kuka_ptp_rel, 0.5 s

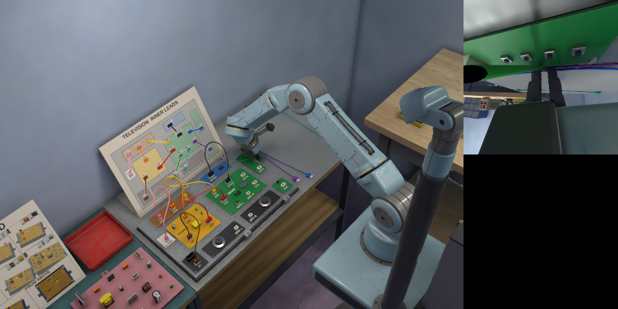R joints 9 59 19 83 -63 71 -75, 625 -47 23, -17 -37 -91, 99 -8 -15, 10. Torso joints 573. Base. Camera -267 877 1343, 53 -46 -71, -71 -70 -7

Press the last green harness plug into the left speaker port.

PTP_REL {A1 0.01, A2 -2.38, A3 0.79, A4 1.91, A5 1.31, A6 0.68, A7 0.79}
GRIP(0.3)
